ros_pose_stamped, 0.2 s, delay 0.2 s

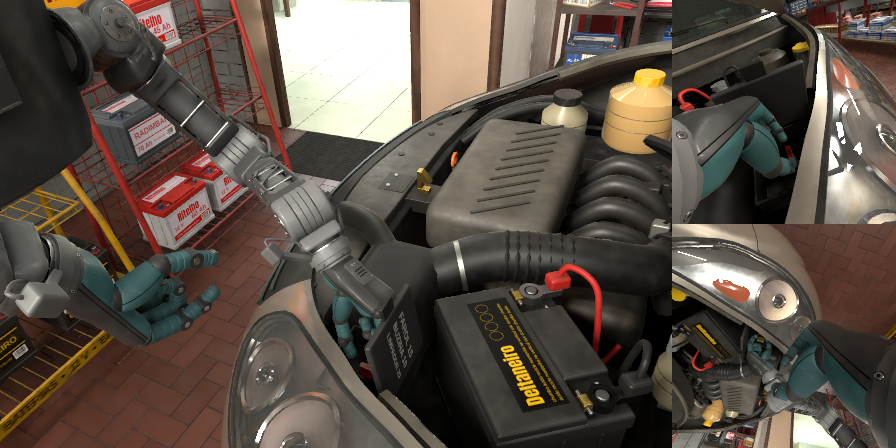R 490 -76 1019, 33 93 -16, -15 -12 -98, 17, tips 15 25 124, 16 69 125, 7 43 74, -10 40 66. L 570 89 764, 9 -30 -95, -99 3 -10, 16, tips 15 -26 124, 16 -71 125, 6 -43 73, -10 -40 65. Camera 830 -363 1367, -43 69 -58, 88 46 -10
right_pose: {position: {x: 0.4903, y: -0.0758, z: 1.0188}, orientation: {x: -0.744, y: 0.166, z: -0.075, w: 0.643}}
right_gripper: {position: 0.0166}
right_thumb: {thumb_x: 0.0154, thumb_y: 0.0246, thumb_z: 0.1241}
right_index: {index_x: 0.0156, index_y: 0.0692, index_z: 0.1251}
right_middle: {middle_x: 0.0065, middle_y: 0.0431, middle_z: 0.0743}
right_ring: {ring_x: -0.0100, ring_y: 0.0402, ring_z: 0.0656}
left_pose: {position: {x: 0.5705, y: 0.0885, z: 0.7639}, orientation: {x: 0.684, y: -0.713, z: 0.139, w: 0.072}}
left_gripper: {position: 0.0163}
left_thumb: {thumb_x: 0.0155, thumb_y: -0.0258, thumb_z: 0.1240}
left_index: {index_x: 0.0158, index_y: -0.0707, index_z: 0.1251}
left_middle: {middle_x: 0.0064, middle_y: -0.0434, middle_z: 0.0728}
left_ring: {ring_x: -0.0097, ring_y: -0.0403, ring_z: 0.0650}

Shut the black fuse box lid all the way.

right_pose: {position: {x: 0.4902, y: -0.0756, z: 1.0186}, orientation: {x: -0.744, y: 0.166, z: -0.075, w: 0.643}}
right_gripper: {position: 0.0167}
right_thumb: {thumb_x: 0.0155, thumb_y: 0.0247, thumb_z: 0.1241}
right_index: {index_x: 0.0156, index_y: 0.0697, index_z: 0.1251}
right_middle: {middle_x: 0.0065, middle_y: 0.0434, middle_z: 0.0737}
right_ring: {ring_x: -0.0100, ring_y: 0.0402, ring_z: 0.0657}
left_pose: {position: {x: 0.5651, y: 0.0986, z: 0.7889}, orientation: {x: 0.682, y: -0.712, z: 0.148, w: 0.077}}
left_gripper: {position: 0.0201}
left_thumb: {thumb_x: 0.0146, thumb_y: -0.0222, thumb_z: 0.1246}
left_index: {index_x: 0.0150, index_y: -0.0715, index_z: 0.1258}
left_middle: {middle_x: 0.0065, middle_y: -0.0435, middle_z: 0.0739}
left_ring: {ring_x: -0.0097, ring_y: -0.0405, ring_z: 0.0657}
